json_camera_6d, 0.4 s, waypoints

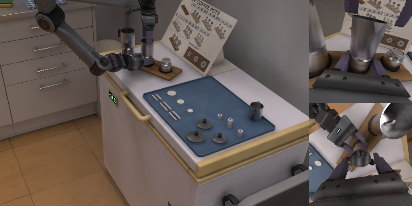R -33 -306 1855, -3 82 57, -22 -56 80, 76. L -40 -217 1913, 68 -18 71, 70 42 -57, 59. Base. Camera 951, 3 -82 -57
{"right": {"position": [-0.033, -0.306, 1.855], "rotation": [-0.975, 0.102, -0.196, -0.219, -0.558, 0.800], "gripper": 0.076}, "left": {"position": [-0.040, -0.217, 1.913], "rotation": [0.191, -0.890, -0.414, 0.703, 0.418, -0.575], "gripper": 0.059}, "base": [0.000, 0.000, 0.000]}

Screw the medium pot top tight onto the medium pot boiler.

{"right": {"position": [-0.035, -0.287, 1.868], "rotation": [-0.865, 0.264, -0.426, -0.501, -0.502, 0.705], "gripper": 0.076}, "left": {"position": [-0.040, -0.217, 1.913], "rotation": [0.190, -0.890, -0.414, 0.704, 0.418, -0.575], "gripper": 0.046}, "base": [0.000, 0.000, 0.000]}
